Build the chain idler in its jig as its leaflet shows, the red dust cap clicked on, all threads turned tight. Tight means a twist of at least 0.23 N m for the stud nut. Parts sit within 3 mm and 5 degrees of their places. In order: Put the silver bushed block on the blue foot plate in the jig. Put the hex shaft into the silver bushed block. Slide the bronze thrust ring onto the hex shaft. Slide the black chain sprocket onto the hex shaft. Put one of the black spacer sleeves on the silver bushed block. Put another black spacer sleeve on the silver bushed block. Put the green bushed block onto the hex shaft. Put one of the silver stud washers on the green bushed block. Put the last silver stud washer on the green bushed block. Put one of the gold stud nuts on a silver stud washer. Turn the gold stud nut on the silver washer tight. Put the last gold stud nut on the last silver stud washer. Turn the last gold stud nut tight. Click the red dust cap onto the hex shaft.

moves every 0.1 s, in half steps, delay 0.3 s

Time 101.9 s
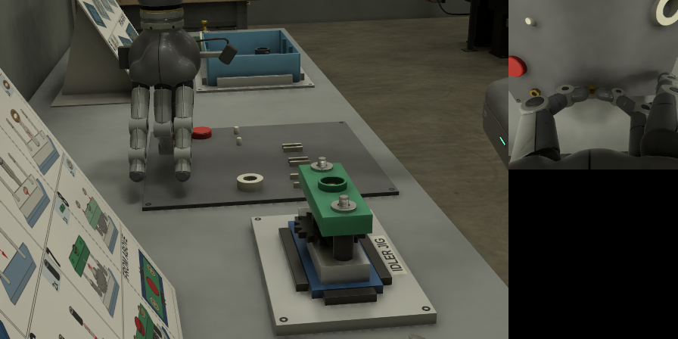C521 R467580495500600500504500400009t500481658i530612667m500513660r470612667e552457497

R550456415501464499500i500498501
R551462409499464499500i500498501
R552468408499462499500i500497501
R554474407499462499500
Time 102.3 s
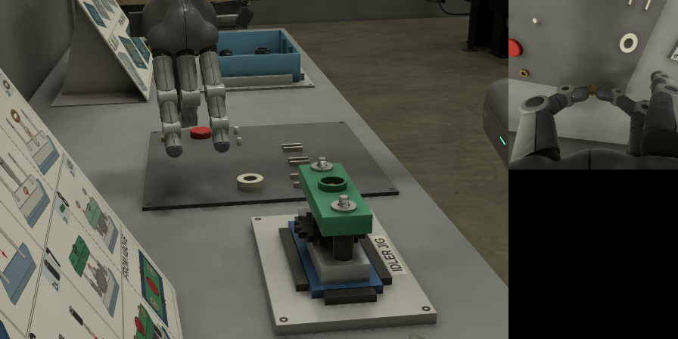C521 R476567480499600500532501405009t500481658i530604673m500513660r470605672e564450492

R554478407499464499500i500497501
R554482407500464497500i500495502
R554484407501464499500
R552486405500464500500i500496502
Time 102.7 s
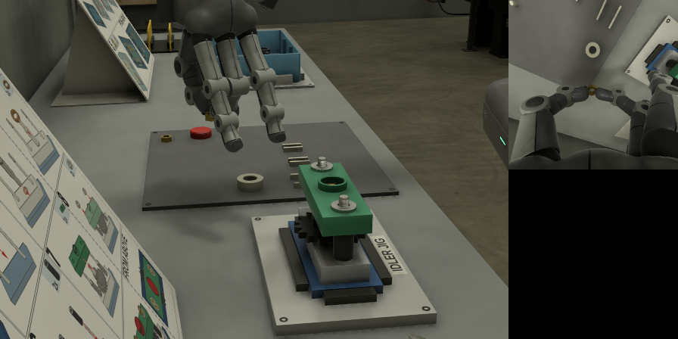C521 R488560460499600500558500418009t500481658i530600674m500513660r470605672e573446486

R555488405499462499500
R555492405499462499500
R554496407499464499500
R554498407499464499500
